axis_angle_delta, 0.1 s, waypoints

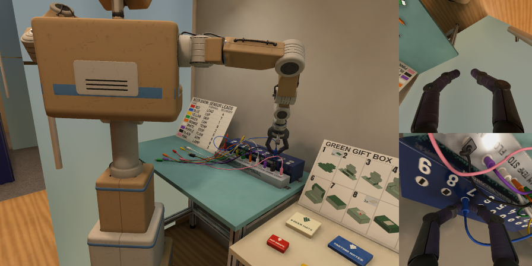R 227 -648 948, 37 -11 -92, 32 95 1, 8, tips 0 -13 145, 0 12 146. L 342 199 1130, 33 10 -94, -27 96 1, 20, tips 0 18 146, 0 -18 147. Base. Camera -833 -297 1352, 96 2 -29, 3 -100 3

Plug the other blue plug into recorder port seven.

right position: -0.1 -0.1 -0.2; rotation: -0.06 1.00 0.06 1.1; gripper: 1.2; thumb: 0.0 -0.3 0.0; index: 0.0 0.3 0.0
left position: 0.0 -0.1 0.0; rotation: 0.44 -0.90 -0.05 0.2; gripper: 2.1; thumb: 0.0 0.1 0.0; index: 0.0 0.0 -0.1
base: 0.0 0.0 0.0
